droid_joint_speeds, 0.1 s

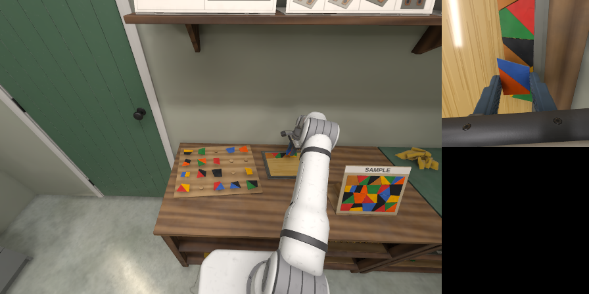R joints 21 67 57 2 53 -118, 740 -250 832, 7 1 -100, 99 9 7, 37. Torso joints 533. Base. Camera 6 153 1568, 72 2 -70, 3 -100 0

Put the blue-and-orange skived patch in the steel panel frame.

[0.26, 0.49, -0.91, 0.03, 0.40, -0.22, 0.70, 0.000, 0.000, 0.000, 0.00]
